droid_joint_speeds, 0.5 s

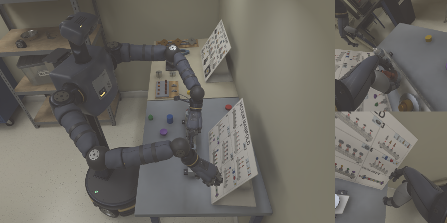R joints 77 34 -68 63 58 -64 26, 739 -263 152, 0 0 -100, 100 3 0, 58, tips 15 11 124, 24 83 125, 6 84 125, -10 40 66, -21 39 60. L joints 87 22 -100 73 115 -48 -42, 591 1 87, 0 -1 -100, -14 99 -1, 36, tips 22 -21 124, 23 -72 126, 6 -71 125, -10 -41 58, -21 -40 52. Torso joints 713. Base. Camera 833 -791 1062, -30 65 -69, 93 35 -7

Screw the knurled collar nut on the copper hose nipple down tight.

[0.00, -0.01, 0.00, -0.01, 0.00, 0.00, -0.01, 0.40, 0.000, 0.000, 0.000, 0.000, 0.000, 0.000, 0.000, 0.000, 0.000, 0.000, 0.000, 0.000, 0.000, 0.000, 0.000, 0.00, -0.05, 0.01, -0.11, 0.12, -0.12, -0.27, 0.79, -0.006, 0.016, 0.007, 0.003, -0.009, 0.003, 0.000, -0.010, 0.004, -0.001, -0.004, -0.003, -0.001, -0.002, -0.002, -0.002, 0.000, 0.000, 0.000]
